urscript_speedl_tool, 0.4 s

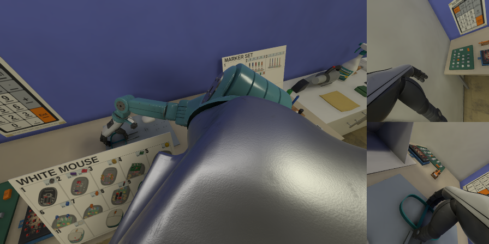R -325 614 377, 0 100 0, -91 0 -42, 66, tips 15 5 125, 21 86 126, 4 86 125. L -502 215 -375, 0 100 0, 93 0 -36, 96, tips 15 12 123, 21 -106 124, 4 -106 125. Base. Head -69 51. Camera 1455, 0 78 63, 100 0 0

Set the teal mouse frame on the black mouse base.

speedl(in_tool([0.000, 0.000, -0.021, 0.00, 0.00, 0.00]), a=5) # right
rq_move(121) # right
set_thumb([-0.001, 0.002, 0.000]) # right
set_index([0.000, -0.002, 0.000]) # right
set_middle([0.000, -0.004, 0.000]) # right
speedl(in_tool([0.000, 0.000, 0.000, 0.00, 0.00, 0.00]), a=5) # left
rq_move(0) # left
set_thumb([0.000, 0.000, 0.000]) # left
set_index([0.000, 0.000, 0.000]) # left
set_middle([0.000, 0.000, 0.000]) # left
set_base([0.000, 0.000, 0.000])
set_head([0.00, 0.00])
